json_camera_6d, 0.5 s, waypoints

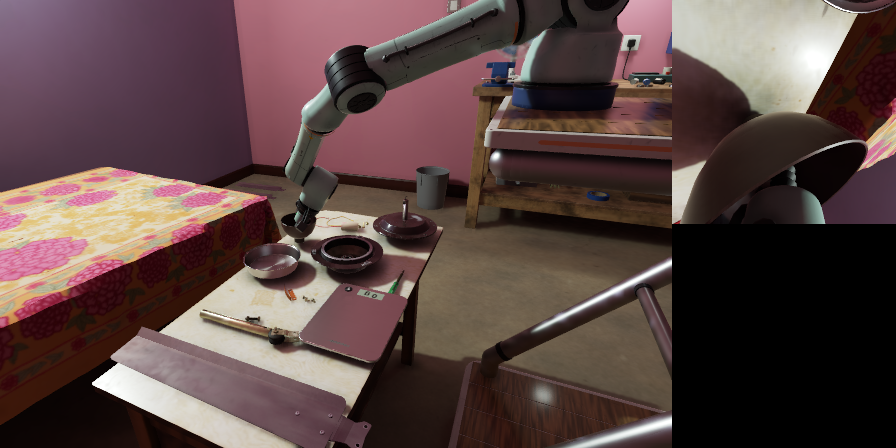R -130 28 1177, -45 69 57, -89 -28 -36, 0. Camera 525, -3 -91 -40
{"arm": {"position": [-0.130, 0.028, 1.177], "rotation": [0.091, 0.666, -0.740, -0.887, -0.283, -0.363], "gripper": 0.000}}

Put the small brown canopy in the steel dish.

{"arm": {"position": [-0.131, -0.022, 1.155], "rotation": [0.090, 0.667, -0.740, -0.887, -0.285, -0.364], "gripper": 0.000}}
